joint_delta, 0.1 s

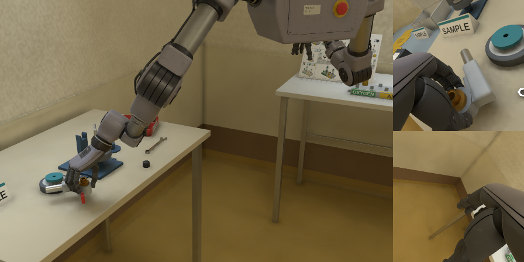R joints 15 17 115 15 -92 7, 522 -339 325, 0 0 -100, 100 0 0, 96, tips 15 -12 123, 26 105 124, 5 106 125, -16 106 122, -40 102 103. L joints -37 42 86 0 -60 117, 166 638 58, 0 0 -100, 7 -100 0, 35, tips 15 -22 124, 23 -72 126, 5 -72 125, -13 -70 121, -32 -66 109. Torso joints 653. Base. Camera -1126 723 737, 88 -31 -37, -33 -94 0

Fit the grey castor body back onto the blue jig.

R501499499499500499500 L456579604559429542485t504463486i498523494m500513496r500506499l500499500 B500500500
